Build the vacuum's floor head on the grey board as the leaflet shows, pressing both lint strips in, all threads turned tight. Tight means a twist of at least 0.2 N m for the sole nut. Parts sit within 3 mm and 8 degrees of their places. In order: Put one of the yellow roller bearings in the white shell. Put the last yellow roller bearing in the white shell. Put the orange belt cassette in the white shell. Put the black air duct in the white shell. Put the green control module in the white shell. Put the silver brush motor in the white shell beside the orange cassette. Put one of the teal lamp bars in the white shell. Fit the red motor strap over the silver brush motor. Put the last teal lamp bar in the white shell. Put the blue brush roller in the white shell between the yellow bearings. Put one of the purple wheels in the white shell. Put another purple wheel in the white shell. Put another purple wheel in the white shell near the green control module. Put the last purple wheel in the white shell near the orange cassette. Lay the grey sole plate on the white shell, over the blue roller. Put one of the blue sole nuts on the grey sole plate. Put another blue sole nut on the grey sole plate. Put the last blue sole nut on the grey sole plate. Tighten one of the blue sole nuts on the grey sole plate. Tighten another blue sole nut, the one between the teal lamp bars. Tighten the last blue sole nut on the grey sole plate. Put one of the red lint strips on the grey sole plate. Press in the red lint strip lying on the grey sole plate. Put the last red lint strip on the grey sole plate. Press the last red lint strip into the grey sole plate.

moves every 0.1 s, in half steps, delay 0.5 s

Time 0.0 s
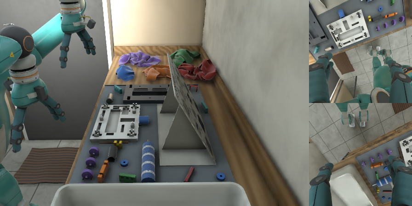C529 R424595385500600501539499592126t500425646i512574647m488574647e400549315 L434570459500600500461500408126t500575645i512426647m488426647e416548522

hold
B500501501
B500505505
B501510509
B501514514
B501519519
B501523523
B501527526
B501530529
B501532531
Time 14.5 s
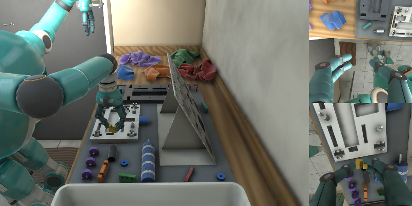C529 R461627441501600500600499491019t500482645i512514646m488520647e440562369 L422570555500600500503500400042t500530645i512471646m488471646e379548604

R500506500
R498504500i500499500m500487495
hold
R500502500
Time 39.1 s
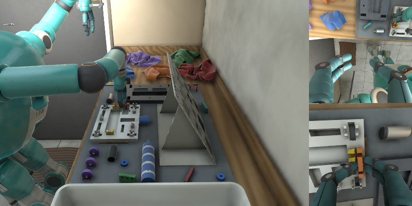C529 R463639500499600509499491600015t500484644i512517647m488516646e453574421 L422570555500600500503500400042t500530645i512471646m488471646e379548604

R499478389498560502500e489478397
R499492383498562502500t500501500e482486394
R499496383495562503500e475488398
R499498383495564503500e468486403
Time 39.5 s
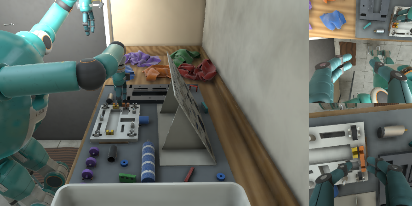C529 R463631497500600508507492599038t500470646i512525647m488525646e453569418 L422570555500600500503500400042t500530645i512471646m488471646e379548604

R499502383497564503500
R501500384497564503500
R501502384497562503500
R499504389497560503500
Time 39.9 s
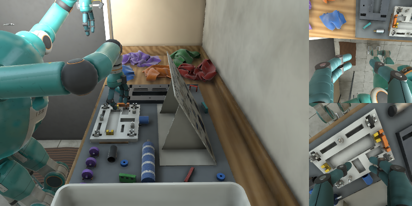C529 R463625473503600506549494587041t500470646i512528647m488528646e451564396 L422570555500600500503500400042t500530645i512471646m488471646e379548604

R498508395497556503500
R499512412498548502500e449494442
R501518431500538502500e459492461
R501522457500524502500e476504477
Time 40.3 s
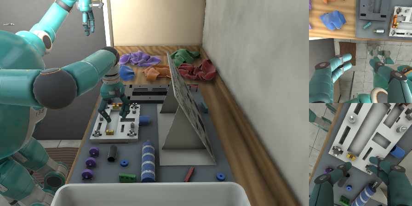C529 R464625447502600502584497554041t500470646i512528647m488528646e443562374 L422570555500600500503500400042t500530645i512471646m488471646e379548604

R500526480500512502500e492512490
R499526494e500510498
R502514498
R500510500
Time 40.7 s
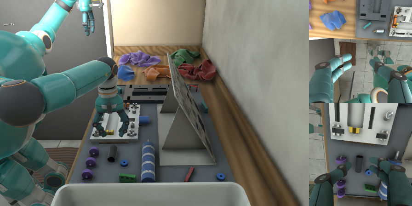C529 R464627425501600500599499514041t500470646i512528647m488528646e431561358 L422570555500600500503500400042t500530645i512471646m488471646e379548604

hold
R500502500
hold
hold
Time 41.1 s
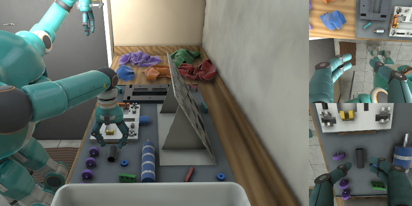C529 R464632419500600500600500502041t500470646i512528647m488528646e428562354 L422570555500600500503500400042t500530645i512471646m488471646e379548604

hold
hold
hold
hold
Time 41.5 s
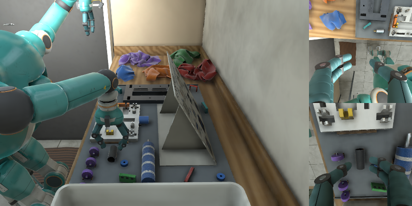C529 R465633419500600500600500503041t500470646i512528647m488528646e429562354 L422570555500600500503500400042t500530645i512471646m488471646e379548604

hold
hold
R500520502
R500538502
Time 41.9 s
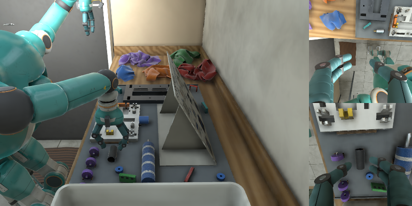C529 R465633419500600500600500503041t500470646i512528647m488528646e428563354 L422570555500600500503500400042t500530645i512471646m488471646e379548604

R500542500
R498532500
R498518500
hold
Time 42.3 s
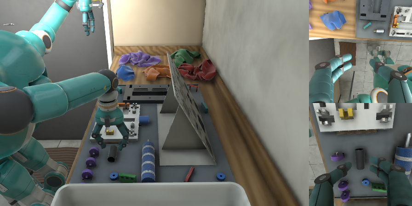C529 R465633419500600500600500503041t500470646i512528647m488528646e428562354 L422570555500600500503500400042t500530645i512471646m488471646e379548604

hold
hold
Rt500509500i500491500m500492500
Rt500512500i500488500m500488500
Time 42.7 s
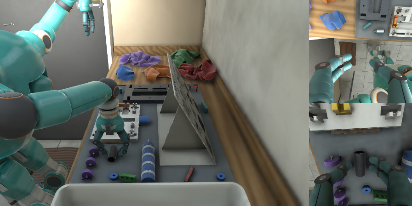C529 R465641419500600500600500503041t500470646i512528647m488528646e430566355 L422570555500600500503500400042t500530645i512471646m488471646e379548604

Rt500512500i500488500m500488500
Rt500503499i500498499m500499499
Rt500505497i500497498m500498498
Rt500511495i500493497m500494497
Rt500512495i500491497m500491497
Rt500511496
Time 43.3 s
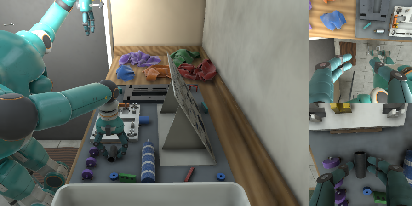C529 R464642419500600500600500503028t500477646i512522647m488522647e430567355 L422570555500600500503500400042t500530645i512471646m488471646e379548604

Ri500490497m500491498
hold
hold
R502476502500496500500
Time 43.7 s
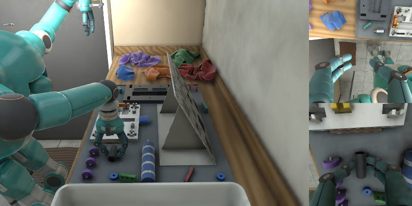C529 R464642419500600500600500503023t500480645i512520646m488520646e430567355 L422570555500600500503500400042t500530645i512471646m488471646e379548604

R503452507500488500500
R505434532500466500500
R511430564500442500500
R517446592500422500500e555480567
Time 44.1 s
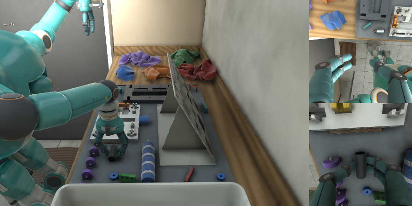C529 R464642419500600500600500503022t500481644i512520646m488520646e430567355 L422570555500600500503500400042t500530645i512471646m488471646e379548604

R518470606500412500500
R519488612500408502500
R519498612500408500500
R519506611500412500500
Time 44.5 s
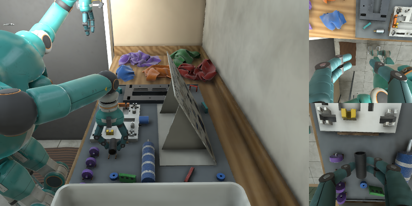C529 R465633422500600500599500515022t500481644i512520646m488520646e430563356 L422570555500600500503500400042t500530645i512471646m488471646e379548604

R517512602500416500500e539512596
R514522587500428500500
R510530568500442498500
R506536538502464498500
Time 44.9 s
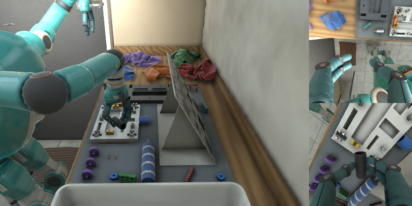C529 R468625444499600500570500571022t500481644i512520646m488520646e443562374 L422570555500600500503500400042t500530645i512471646m488471646e379548604

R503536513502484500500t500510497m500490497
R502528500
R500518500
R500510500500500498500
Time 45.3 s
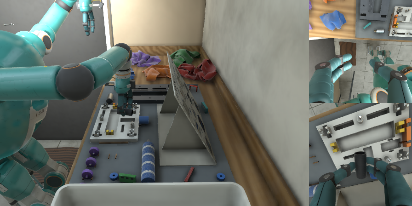C529 R471628466499600499515501599022t500481644i512520646m488520646e451565395 L422570555500600500503500400042t500530645i512471646m488471646e379548604

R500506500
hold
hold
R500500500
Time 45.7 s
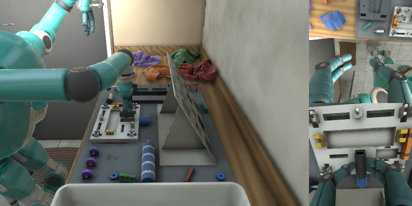C529 R472635471499600500498500600022t500480645i512520646m488519646e453570400 L422570555500600500503500400042t500530645i512471646m488471646e379548604

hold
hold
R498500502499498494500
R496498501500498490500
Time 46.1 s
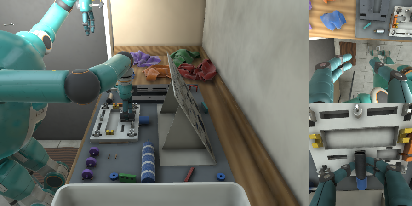C529 R472636471500600500498500600022t500480645i512519646m488519646e453571399 L422570555500600500503500400042t500530645i512471646m488471646e379548604

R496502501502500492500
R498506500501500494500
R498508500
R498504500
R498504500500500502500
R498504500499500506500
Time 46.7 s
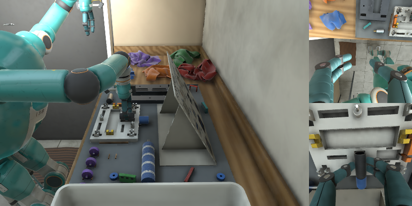C529 R472636472505600500497500600022t500480645i512519646m488519646e453571399 L422570555500600500503500400042t500530645i512471646m488471646e379548604

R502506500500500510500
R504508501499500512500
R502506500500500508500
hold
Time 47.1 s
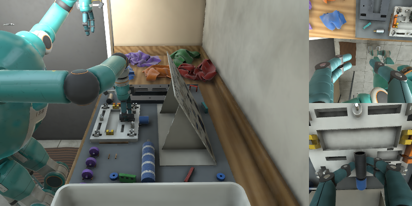C529 R471637472506600501497500600022t500480645i512519646m488519646e453571398 L422570555500600500503500400042t500530645i512471646m488471646e379548604

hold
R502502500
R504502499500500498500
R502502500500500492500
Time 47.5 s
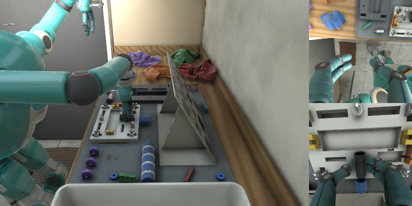C529 R471639472499600500497500600022t500480645i512519646m488519646e453572400 L422570555500600500503500400042t500530645i512471646m488471646e379548604

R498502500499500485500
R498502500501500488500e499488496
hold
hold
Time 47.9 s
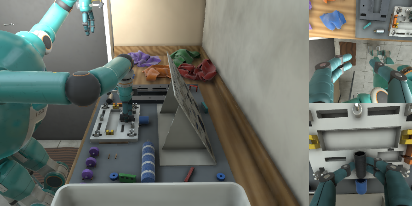C529 R472639472499600500497500600022t500480645i512519646m488519646e453573400 L422570555500600500503500400042t500530645i512471646m488471646e379548604

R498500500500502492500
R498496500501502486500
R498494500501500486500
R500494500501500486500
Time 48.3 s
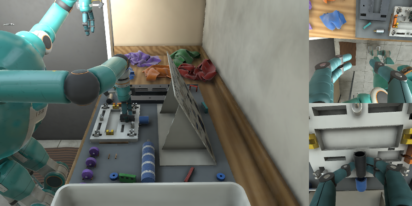C529 R472639472506600501497500600022t500480645i512519646m488519646e453571399 L421570555500600500503500400042t500530645i512471646m488471646e379548604

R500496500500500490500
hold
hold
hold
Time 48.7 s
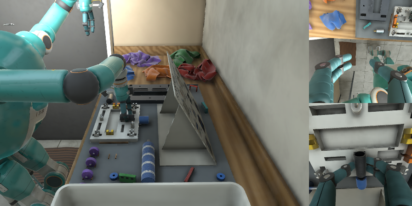C529 R471638472512599501498499600022t500480645i512519646m488519646e452570398 L422570555500600500503500400042t500530645i512471646m488471646e379548604

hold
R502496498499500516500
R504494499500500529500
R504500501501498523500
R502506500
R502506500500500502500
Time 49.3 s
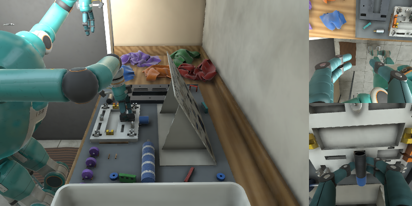C529 R472637471518598501498499600022t500480645i512519646m488519646e452569397 L422570555500600500503500400042t500530645i512471646m488471646e379548604

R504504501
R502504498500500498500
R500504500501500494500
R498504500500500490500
